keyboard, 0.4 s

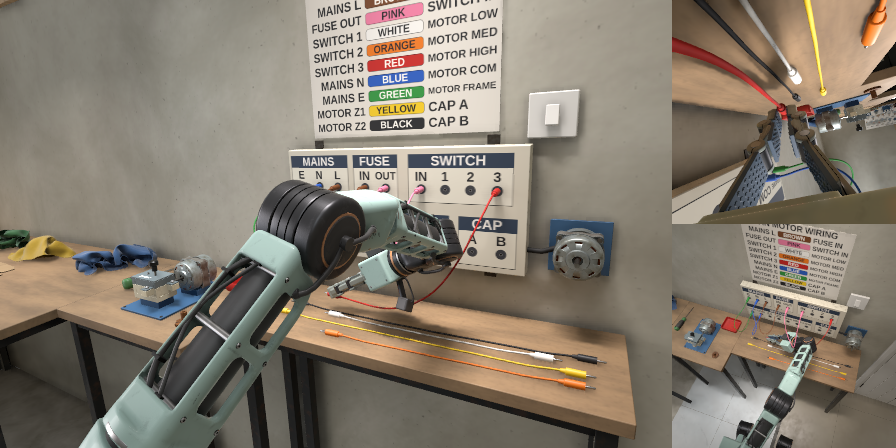R -15 357 876, -65 50 57, -66 0 -76, 10. Base. Camera 412, -1 23 97, 100 6 0

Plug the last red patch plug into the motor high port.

> d39 r14 s54 i1 e10 j1 x10
